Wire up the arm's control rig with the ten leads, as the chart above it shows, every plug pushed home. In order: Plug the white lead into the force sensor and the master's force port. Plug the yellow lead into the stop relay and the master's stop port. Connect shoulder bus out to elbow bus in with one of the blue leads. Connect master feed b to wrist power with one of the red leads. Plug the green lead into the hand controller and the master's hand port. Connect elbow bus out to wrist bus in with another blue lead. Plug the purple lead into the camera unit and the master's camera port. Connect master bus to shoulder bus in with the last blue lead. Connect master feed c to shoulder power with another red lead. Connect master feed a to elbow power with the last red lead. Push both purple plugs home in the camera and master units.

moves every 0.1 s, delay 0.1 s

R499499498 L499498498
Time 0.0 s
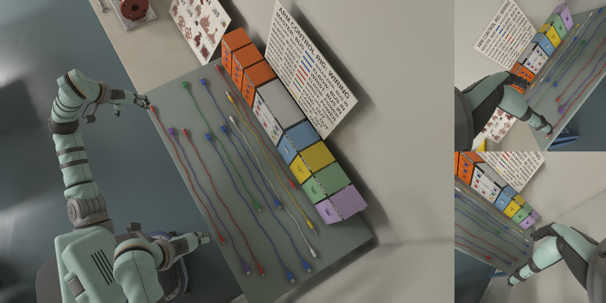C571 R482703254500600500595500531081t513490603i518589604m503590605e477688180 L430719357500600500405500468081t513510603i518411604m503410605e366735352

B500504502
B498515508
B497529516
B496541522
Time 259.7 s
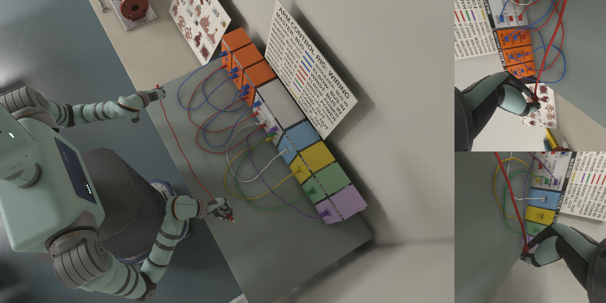C571 R513775286557564449566500575001t513530604i513550605m505538553e443767228 L439775415485564575402500480002t513471604i513450605m506463555e354768381

B553522500
B550520500
B542516501
B531512501
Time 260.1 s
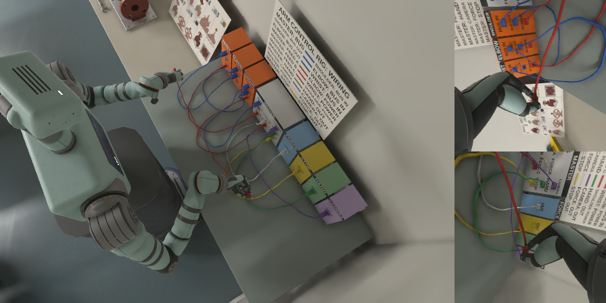C571 R527775303557564449566500575001t513530604i513550605m505538553e454767242 L452776432484565575402500480002t513471604i513450605m506463555e365768395

B518508500
hold
hold
hold
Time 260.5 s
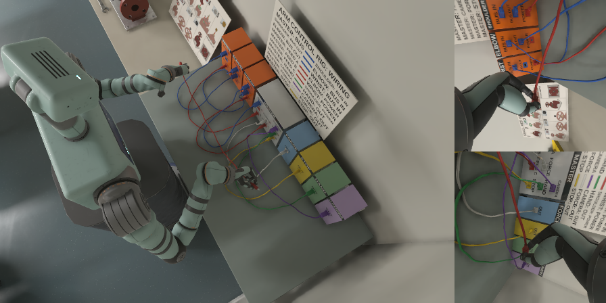C571 R530775308557564449566500575001t513530604i513550605m505538553e460767249 L456775437485564575402500480002t513471604i513450605m506463555e370768402

hold
hold
hold
hold
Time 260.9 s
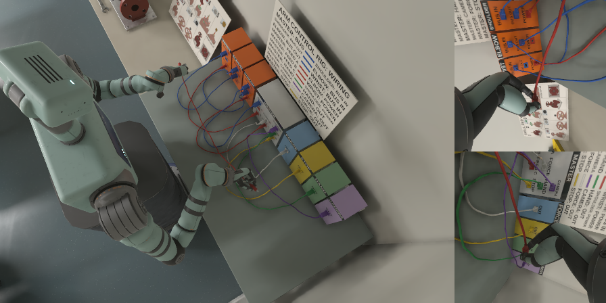C571 R531775308557564449566500575001t513530604i513550605m505538553e460767249 L456775437484564575402500480002t513471604i513450605m506463555e371768402

hold
hold
hold
hold
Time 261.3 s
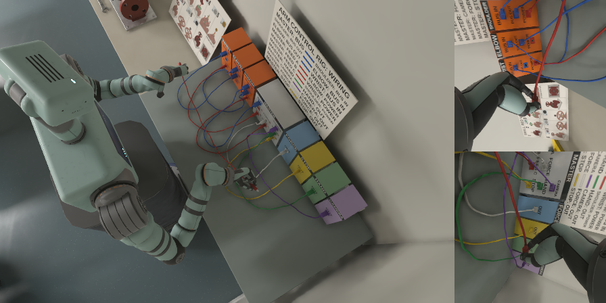C571 R531775307557564449566500575001t513530604i513550605m505538553e460767249 L456775436485564575402500480002t513471604i513450605m506463555e371768402

R498497507500496501500 L502497500498503502500
R496495514499492503500 L505496501496507504500
R495494521499489504500 L506494501495511506500
R494493525499486505500 L507493501494513507500
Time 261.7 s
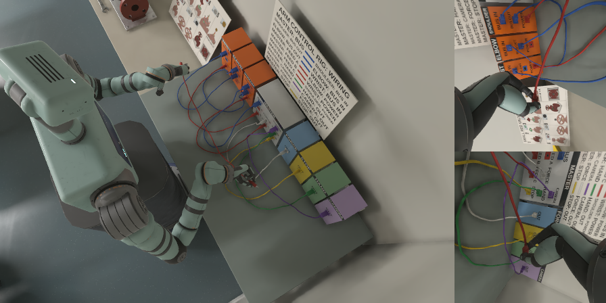C571 R529774313560566455558503581001t513530604i513550605m505538553e463767251 L458774437488567573401493490002t513471604i513450605m506463555e372767405

R493492527499485505500 L509492500492514507500
R493492527498485505500 L509492501492514507500t500494499i501507498m500500501
R493493527498485506500 L508492501493514508500t500493498i501508498m499500500
R493493527499484506500e518495510 L509492501493514508500t501491498i502509498m500500499
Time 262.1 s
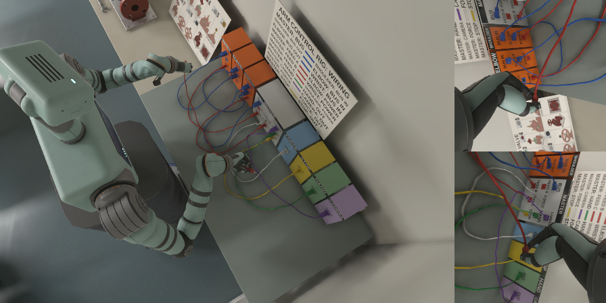C571 R527772326563570467538510592001t513530604i513550605m505538553e469766256 L462772437495574567402482512002t513471604i513450605m506463556e377764413

R494494528500484504500e519493508 L511494500493515506500t501490497i502510497m500500498
R495497529500484503500 L512497498495515504500t501489497i502511496
R496501531501484501500 L515502496497516501500i501512496
R497503532502484500500 L519508494499517498500t501491497i501510496m500500499
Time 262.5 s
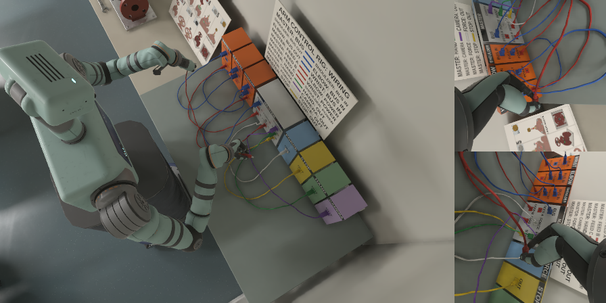C571 R525771338566572480517512598001t513530604i513550605m505538553e475764260 L468771437503578562408477533002t513471604i514451606m506463554e380760418

R498504533502484499500 L522510493500517496500t501489496i501511496
R499505533502484499500 L523511493500517496500i502511496
R499505533502483499500 L522512493500517496500
R498505533503483499500 L522512493500517495500
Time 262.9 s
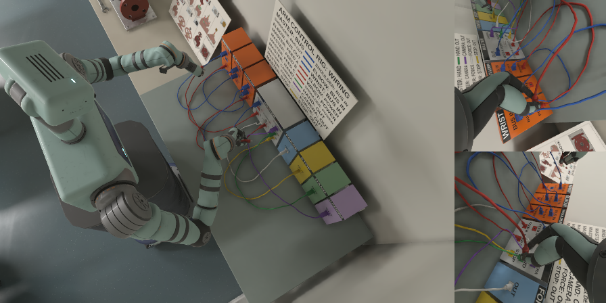C571 R524774356570571500490510599001t513530604i513550605m505538553e484759265 L480777434524578558421481558002t513471604i513451605m506463553e383758422

R498506533503483499500 L523513493501517494500
R499506533503484499500 L523514492500517493500
R501508532504484498500 L523518491499516492500
R502512532505484498500 L523522491499515490500
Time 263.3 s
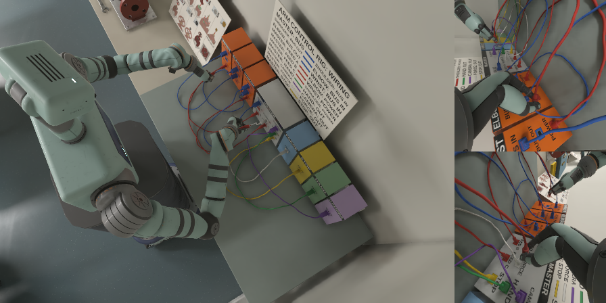C571 R524777372569569520466507594001t513530604i513550605m505538553e490755271 L491784430545575549436488576002t513471604i513451605m506463553e387757423

R503514531506485499500 L523523491498514489500e512504493
R504514529506486499500 L522524492498513489500
R506512522505490499500 L521520495499509491500
R509509516504494499500 L518516499499506494500
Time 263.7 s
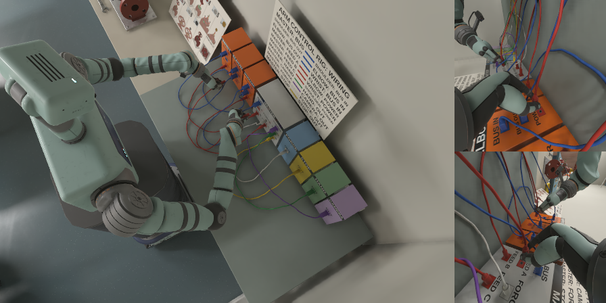C571 R525783384565566537450501586001t513530604i513550605m505538553e495751276 L501793428562569538450498586002t513471604i513451605m506463553e391758421

R509506509 L513511501
R507504504 L508505502t501491498i502510497
L504501501t501494499i501507498
R500499500 Lt500495499i500505498m500500501
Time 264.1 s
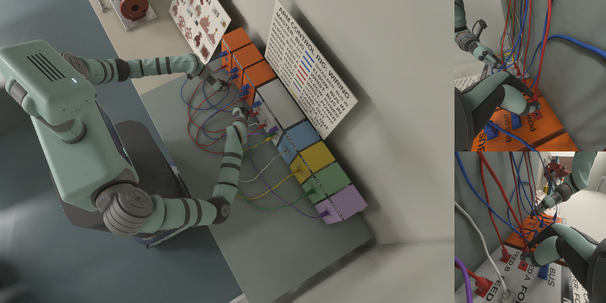C571 R529786388564565541447499585001t513530604i513550605m505538553e497748281 L506798429566567535453500588002t513471604i514451606m506463553e397757420

Li500506498m500500502
hold
Lm500500502
hold
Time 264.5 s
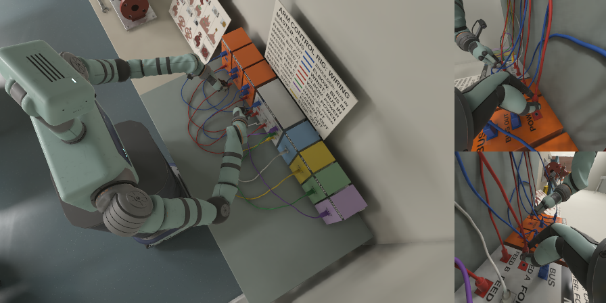C571 R529786388564565541447499585001t513530604i513550605m505538553e498747281 L506798429566567535453500588003t512472605i513451605m506463555e398757420

hold
R500499500
hold
R499499499
R499499499
hold
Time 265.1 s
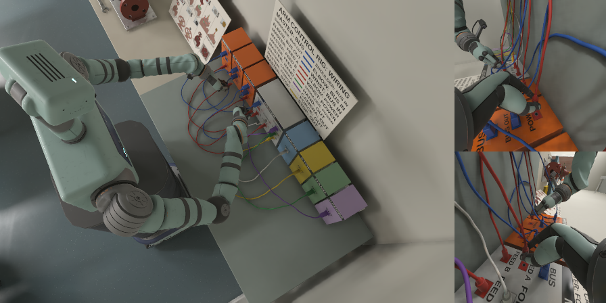C571 R529786388564565541447499585001t513530604i513550605m505538553e498747281 L506798429566567535453500588003t512472605i513451605m506463556e398757420

hold
R502499501 L502499501500499500500
R505499503499501500500 L505499502500498501500
R507499504499503500500 L507499503500497501500
R508499505499503500500 L508499504500497501500
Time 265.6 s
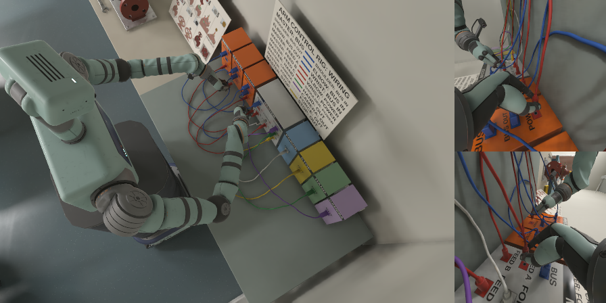C571 R531786389565565540448500585001t513530604i513550605m505538553e498747283 L508798430565567536451500587003t512472605i513451605m506463556e400757420

R507499504 L506499503
R505499502 L504498502
R503498501 L503498502
R503498501 L503498501t501493498i501507498
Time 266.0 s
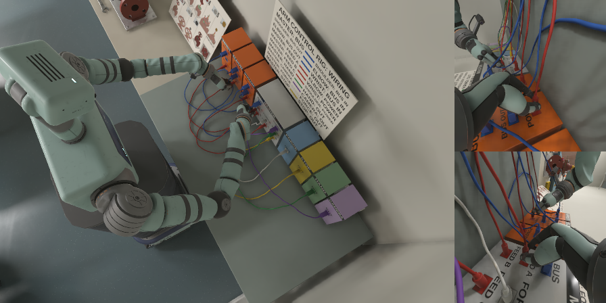C571 R533787391565566538449501586001t513530604i513550605m505538553e498746285 L510798431563568537449500586003t512472605i513451605m506463556e402756420

Lt501492498i501508498
Lt501490497i502509497m500500499
L501499501t501489497i502511497m500500498
Lt501488496i502512496
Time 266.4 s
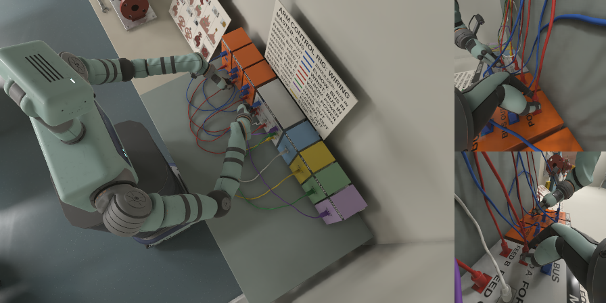C571 R534786391565565538449501586001t513530604i513550605m505538553e499745286 L511798431563568538449500586002t513472605i514451606m506463555e403756420

Lm500500498
hold
Rt501514496i502488496 Lt501485495i502515494
R503499501t502521492i503482492 L502499501t502478491i504521490
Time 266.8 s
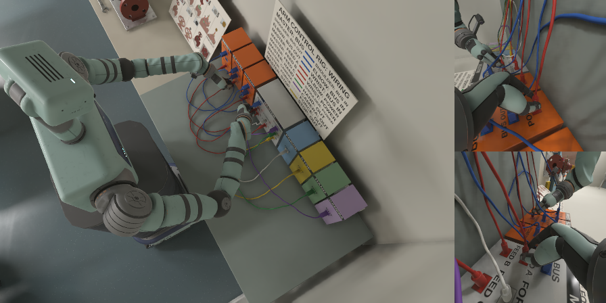C571 R534786391565565538449501586001t513530604i513550605m505538553e499745286 L511798431563568538449500586002t513471605i513451606m506463553e403756420

R504499502499500500500t502523491i503480491 L503499502500501501500t502476490i505523489
R505499502499499500500t502523490i503479490 L504499503501501501500
R507499502499499500500 L506499503
R507500503498499499500 L507499504501501501500
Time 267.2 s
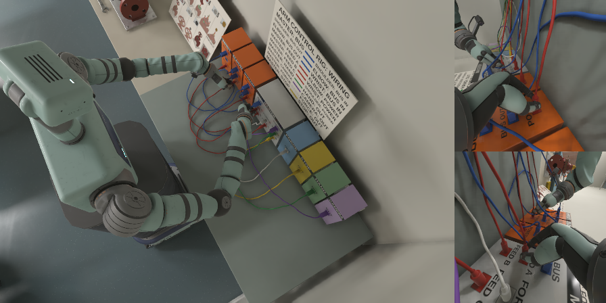C571 R534786391565566538449501586000t514531604i516550605m505538552e500744287 L511798431563568537450499587001t514471605i513452605m506463553e404755420

R508500503498499499500 L507499505501502501500
R509500504499498500500 L507500505501501501500
R510500505499498500500 L509500506502501501500
R511501505498499500500 L510501506
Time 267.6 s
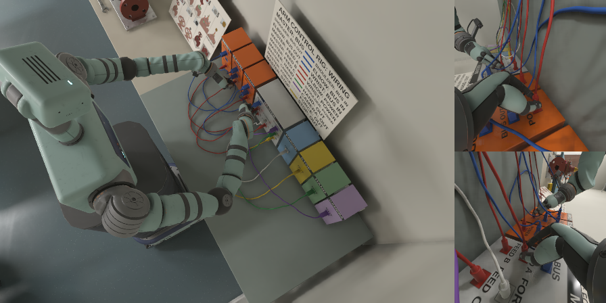C571 R535786391565565538447504585000t515531604i517550605m505538552e501742288 L512798432563568537452497588001t515471605i513452605m506463552e406754420

R511501505 L509501506501501501500
R509501504499500500500 L507501505
R508501503
hold
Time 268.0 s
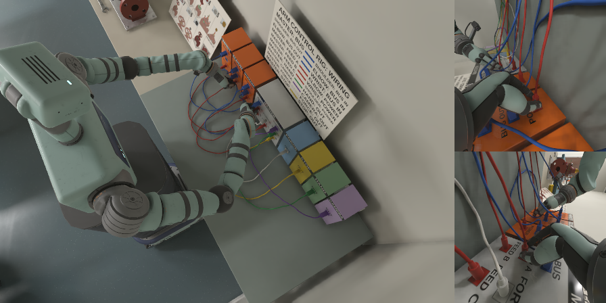C571 R537786392565566538446506584000t515532604i517551605m505538552e502740290 L513798433563568537454495588001t516471605i513452605m506463552e408753420

R507502503 L506501504499499500500
R502502502502502502500 L503500502497497498500
R498501500504505503500 L499500499496495497500
R497500500504504502500 L497500498497496498500
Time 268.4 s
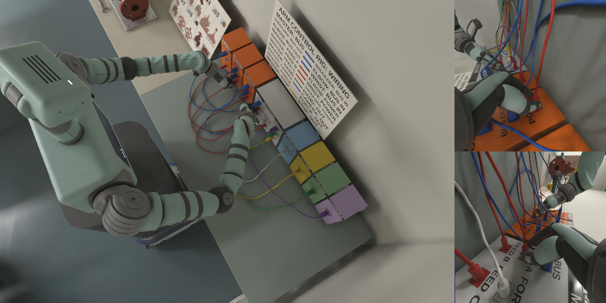C571 R536786392565566538448503585000t514532604i517551605m505538553e501741289 L513798432564568537451498587001t515471605i513452605m506463553e407754420

R497499499
L498499499
L498498499
R498499500 Lt502479492i504520491
Lt501486495i503514495
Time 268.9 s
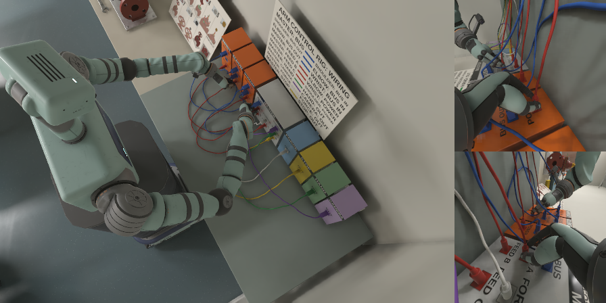C571 R536786392566565538450500587000t513532604i516551605m505538553e500744287 L512798432563567538449500586001t513471605i513452605m506463553e405756420

Lt500488496i502511496
hold
Rt502519492i500480491m500500501 Lt500490497i501510497m500500501
Rt501507497i499490496m500499504 Lt500497498i500502498m500501504
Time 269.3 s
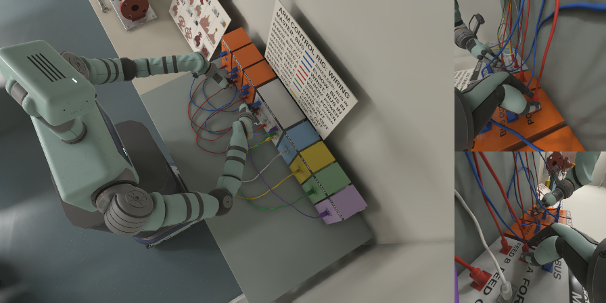C571 R536787392566565538450500587000t513532604i516551605m505538553e499744287 L512798432563567538449500586002t513471605i514451606m506463553e404756420

Rt500493500i497503499m500499507 Lt500506500i500493500m500501508
Rt500488500i496509500m500501506 Lt500509500i499490500m500500506
Rt500488500i497510500m500500506 Lt500509500i499490500m500500504
Rm500500506 Lt500506500i499494500m499500503
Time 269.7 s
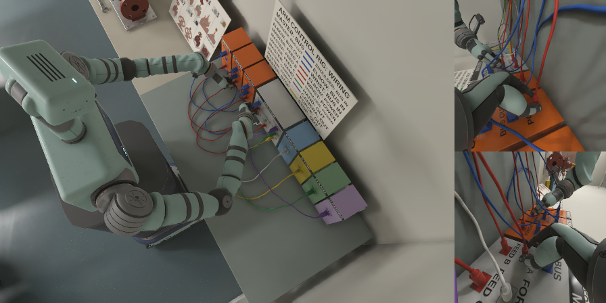C571 R535787392565565538450500586009t513524604i514555605m505537559e499744287 L512798432563567538449500586011t513477605i513444606m506463559e404756420

Rt500497500i499502500m500500506 Lt500502500i500498500m499500504
Lm499499504
R495496497 L495496497m500499504
R488492493t500501500m499500501 L487491492
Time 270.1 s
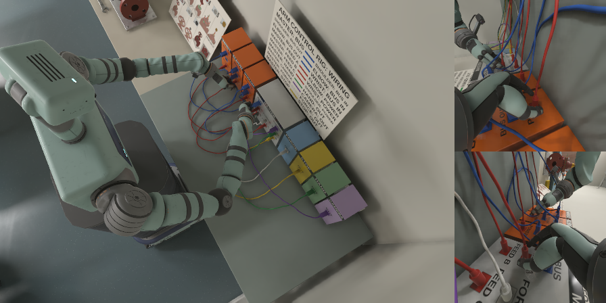C571 R535786392565566538450500586017t513519604i513560605m506537565e499744287 L512798432563567538449500586017t513481605i513440606m505463563e404756420

R480487488 L479483487m500500501
R473482484 L473475484
R470479482m500500499 L471469483
R471478483m500500498 L472466484m500500498e474500505
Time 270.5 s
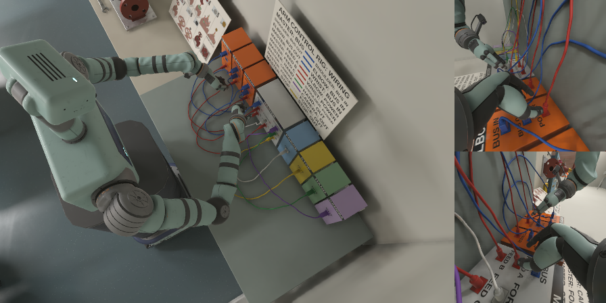C571 R524779385565566538450500586016t513519604i513559605m505537565e496749278 L501788426563567538449500586016t513481605i513440606m505463565e390757422

R473476484 L474465485e477499505
R474475485m500500498 L475464485e480496507
R475473486 L475464485m500500499e481494508
R475472485 L475463485e483492508
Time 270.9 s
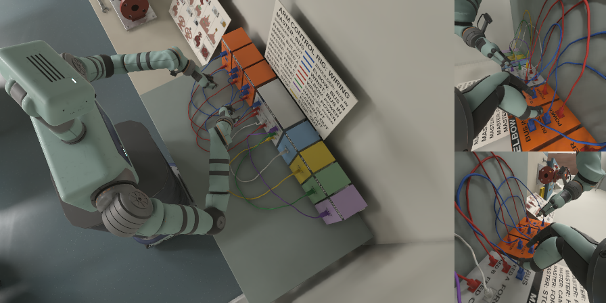C571 R513769379565565538450500586016t513519604i513559605m505537563e494752272 L489773419563567538449500586016t513481605i513440606m505463563e380756425

R474472485 L475463486e485491509
R474471486 L475464486e487490510
R478474487 L477468487e490490510
R482479489 L482473489e493491508
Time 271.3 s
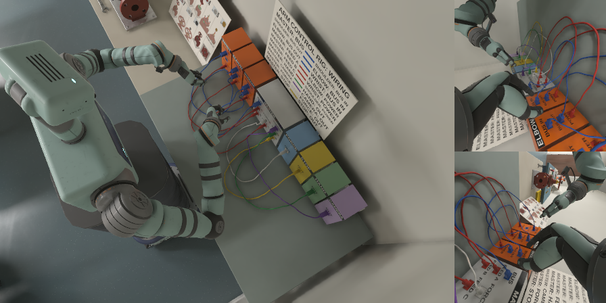C571 R503758373565565538450500586016t513519604i513559605m505537563e493752270 L480760414563567538449500586016t513481605i513440606m505463563e375753428

R488486493 L489482493
R495493497 L495492496
hold
hold
